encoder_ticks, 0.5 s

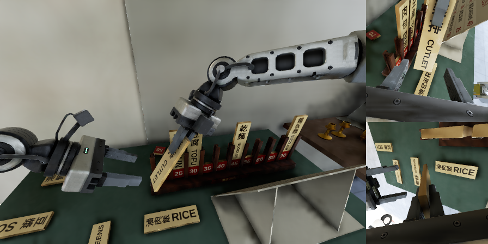R joints 125 40 -120 107 -40 55 35, 400 -60 254, -9 54 -84, 18 -82 -55, 10. L joints 86 60 -87 126 -72 38 -22, 381 49 228, 14 -81 -57, -98 -19 3, 66. Torso joints 351. Base. Camera 128 -19 498, 84 -18 -51, -21 -98 0
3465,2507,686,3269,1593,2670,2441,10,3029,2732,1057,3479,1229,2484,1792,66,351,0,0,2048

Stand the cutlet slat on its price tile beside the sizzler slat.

3500,2738,636,3283,1456,2869,2099,0,3153,2762,1006,3484,1270,2733,2157,66,351,0,0,2048
